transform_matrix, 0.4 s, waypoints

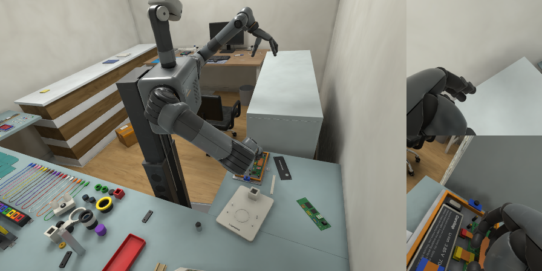R 383 99 45, -1 1 -100, 38 92 0, 8, tips 17 29 107, 25 63 109, 6 44 75, -13 40 66. L 428 456 525, 0 0 -100, -100 0 0, 96, tips 17 13 122, 29 -106 123, 6 -107 125, -18 -107 121. Base. Camera 386 -788 877, -24 78 -58, 97 20 -12
right matrix: -0.924 0.382 -0.007 0.383 0.382 0.924 0.006 0.099 0.009 0.002 -1.000 0.045; gripper: 0.008; thumb: 0.017 0.029 0.107; index: 0.025 0.063 0.109; middle: 0.006 0.044 0.075; ring: -0.013 0.040 0.066
left matrix: -0.001 -1.000 0.000 0.428 -1.000 0.001 0.000 0.456 0.000 0.000 -1.000 0.525; gripper: 0.096; thumb: 0.017 0.013 0.122; index: 0.029 -0.106 0.123; middle: 0.006 -0.107 0.125; ring: -0.018 -0.107 0.121
base: 0.000 0.000 0.000

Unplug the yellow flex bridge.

right matrix: -0.924 0.382 0.004 0.399 0.382 0.924 -0.002 0.108 -0.005 0.000 -1.000 0.034; gripper: 0.000; thumb: 0.018 0.029 0.107; index: 0.025 0.060 0.109; middle: 0.006 0.044 0.076; ring: -0.013 0.041 0.067
